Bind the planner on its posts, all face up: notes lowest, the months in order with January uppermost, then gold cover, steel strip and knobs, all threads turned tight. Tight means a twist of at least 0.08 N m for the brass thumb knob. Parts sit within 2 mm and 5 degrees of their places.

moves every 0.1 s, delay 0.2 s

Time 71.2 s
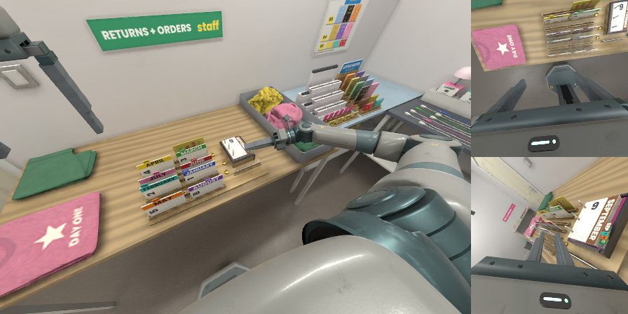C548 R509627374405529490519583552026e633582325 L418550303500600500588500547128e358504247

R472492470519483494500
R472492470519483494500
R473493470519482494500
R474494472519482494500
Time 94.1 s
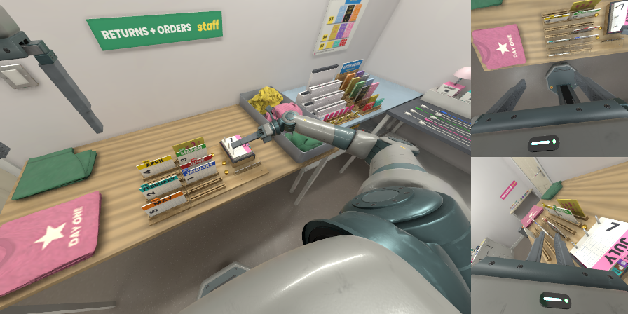C548 R494624375409537478511570571026e621593333 L418550303500600500588500547128e358504247

R464495492519483495500
R470499493519483494500
R475501494520483494500
R480503495520483494500
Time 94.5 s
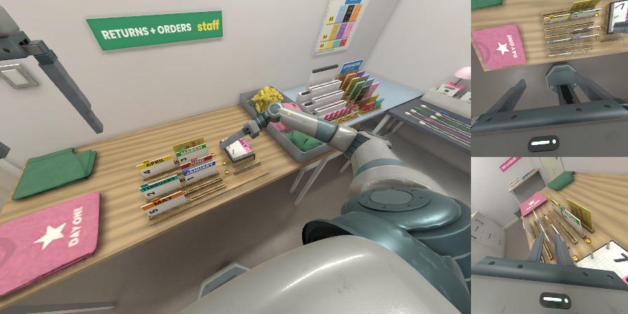C548 R482623373417547471500553585026e609595342 L418550303500600500588500547128e358504247

R483505496519483494500
R483506496519483494500
R483506497519483494500
R483506497520483495500
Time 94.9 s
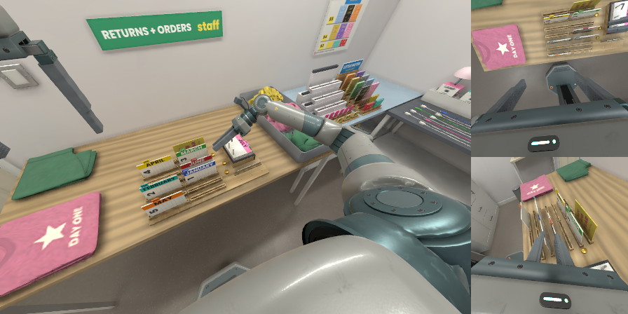C548 R475624372426559467485534593026e598594349 L418550303500600500588500547128e358504247

R483505497519483495500
R483505497519484495500
R484507497518484494500
R483515495516487495500
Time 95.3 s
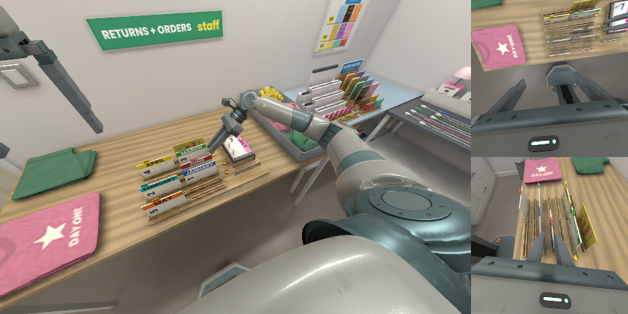C548 R470626371436570467469515594026e589593354 L418550303500600500588500547128e358504246

R483525494512490496500
R486535494507494498500
R491539495
R496534497
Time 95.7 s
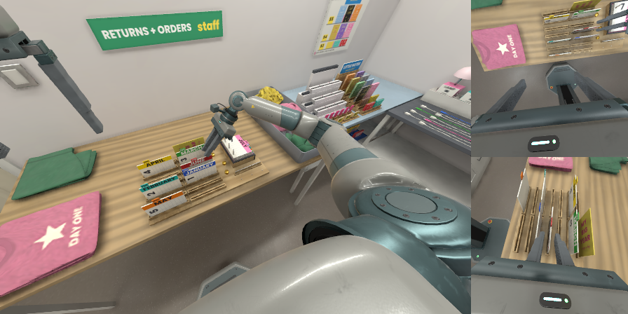C548 R464632370445578471456502590026e580592358 L418550303500600500588500547128e359504247

R499523498
R500512499
R500504499
hold
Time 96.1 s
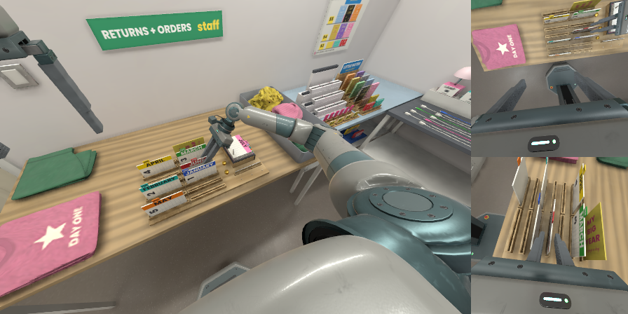C548 R463642369445579471455501589026e578597356 L418550303500600500588500547128e358504246

R500499499500500500474
R500499499
hold
hold
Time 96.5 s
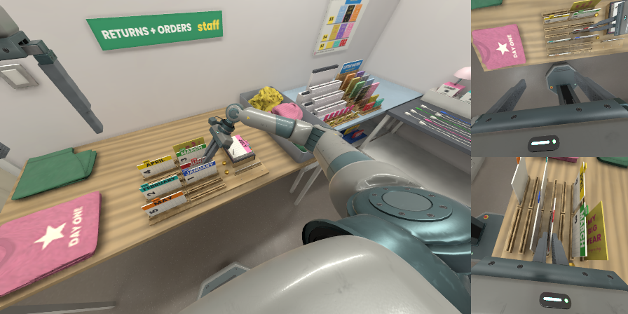C548 R463643369445579472455500589003e578598356 L418550303500600500588500547128e359504246

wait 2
R501492498
R501483498
R501464498
R501448498
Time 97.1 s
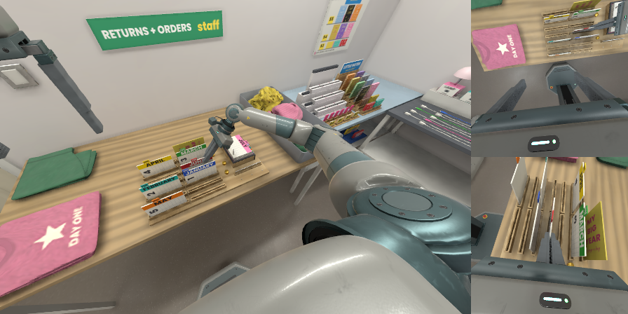C548 R463643369445579472455500589002e578598356 L418550303500600500588500547128e359504246

R501436498498502500500
R500433499496504501500
R501436499492507503500
R502442499487511504500e506481505
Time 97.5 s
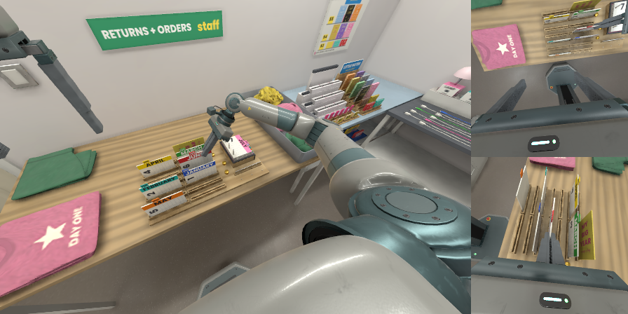C548 R463630369445579472455501589002e578592359 L418550303500600500588500547128e359504246

R504449500484514505500e512486501
R508456502482516506500
R517469507481516506500
R527481511481516506500
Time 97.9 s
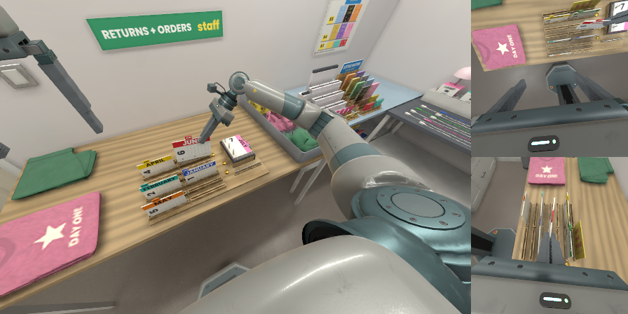C548 R463610369440573469464510593002e580585361 L418550303500600500588500547128e359504246

R534492515481516506500
R538497517481517506500
R540500519481517506500
R541501519482517506500
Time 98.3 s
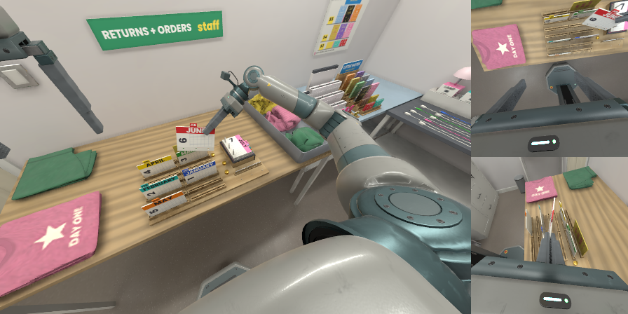C548 R470603373429563467480528594002e590585357 L418550303500600500588500547128e359504246

R541501519482516505500
R540501519482516505500
R538502518481516505500
R535504517481517506500
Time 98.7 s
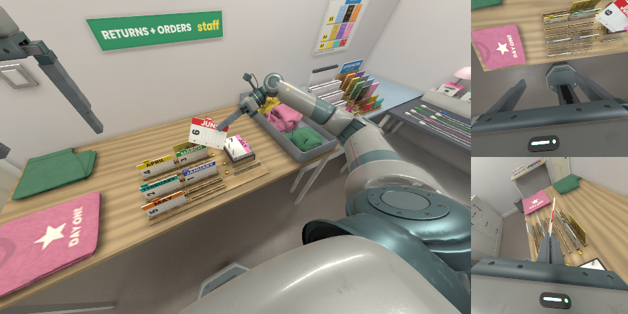C548 R483603379420551469495546589002e603587350 L418550303500600500588500547128e358504246

R529508514481517506500
R522513511482517506500
R516516509482516505500
R513518508482516505500
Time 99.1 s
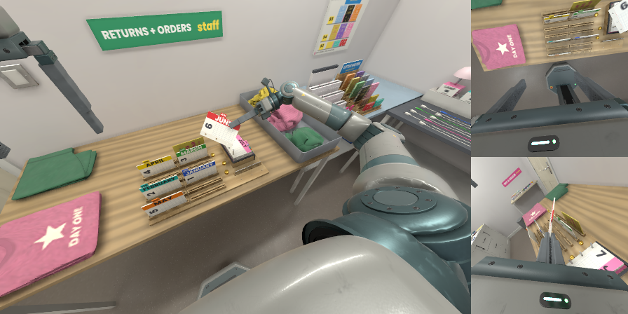C548 R494605385412540475507564576002e614587342 L418550303500600500588500547128e358504246

R512518508482517505500
R512519508481517506500
R512519508482517506500
R512520508481516506500
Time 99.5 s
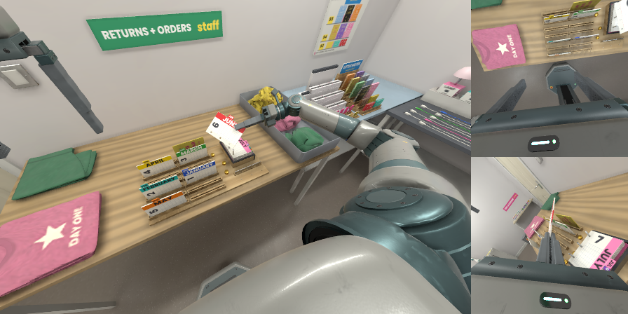C548 R500611389405529486517580557002e622589334 L418550303500600500588500547128e358504247

R513520508482517505500
R513520508482517505500
R513520508482517505500
R513520508482516506500
